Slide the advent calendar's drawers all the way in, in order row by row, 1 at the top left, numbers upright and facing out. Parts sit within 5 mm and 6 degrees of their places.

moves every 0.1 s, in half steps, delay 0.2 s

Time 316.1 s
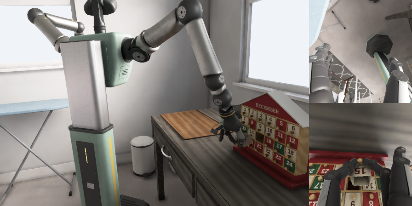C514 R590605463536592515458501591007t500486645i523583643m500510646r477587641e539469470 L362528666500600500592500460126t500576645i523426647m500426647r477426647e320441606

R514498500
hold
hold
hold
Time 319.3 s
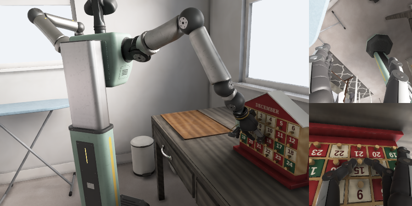C514 R609603468554579527455500589018t500481645i523586642m500517647r477590640e538479466 L363528666500600500592500460126t500576645i523426647m500426647r477426647e320441606

Rt500501500
hold
R496498499t500499500i500504497m500502500r500503497
R478498493501500498500t500494500i500505496m500506500r500504497
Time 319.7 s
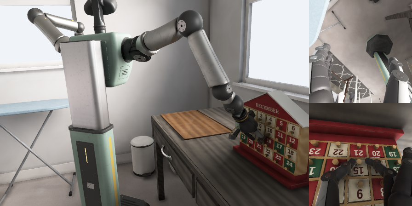C514 R609603468555578528454500589019t500481645i523596635m500518647r477597634e538479466 L363528666500600500592500460126t500576645i523426647m500426647r477426647e320441606

R456494487t500490500i500505496m500509500r500504496
R440478481t500488500m500511500r500504497
R434460476t500488500i500502498m500512500
R445438477500506500500t500487500i500502498m500512500
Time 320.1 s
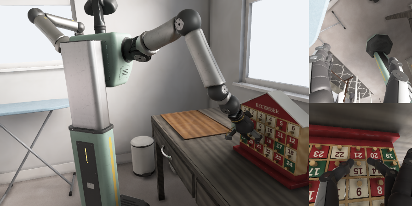C514 R601601466556578528454500589034t500473645i523601631m500525647r477601631e534476464 L363528666500600500592500460126t500576645i523426647m500426647r477426647e320441606

R459420479501514498500t500487500m500512500
R469412481501516498500i500503497
R475412483501514498500t500494500e469424527
R478412483501512498500e497428547
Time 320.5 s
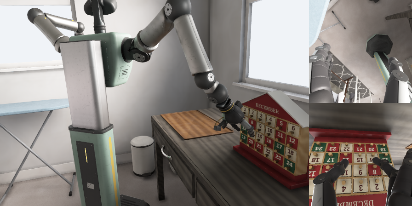C514 R592585461559577524462501593061t500460645i523600631m500539647r477602630e524461464 L362528666500600500592500460126t500576645i523426647m500426647r477426647e320441606

R481414482501512498500e517434560
R482422483501510498500r500500499e523446559
R483432486503508499500e522458554
R486446488503508499500r500501499e520470545
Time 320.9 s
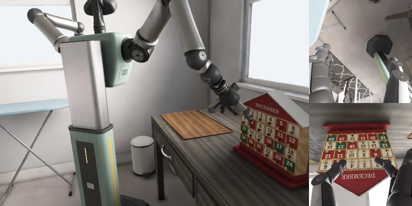C514 R588567457562577518471501596065t500458645i523600631m500540647r477602630e526446476 L362528666500600500592500460126t500576645i523426647m500426647r477426647e320441606

R490460490501506498500e516482533
R495478494e510492517
hold
hold
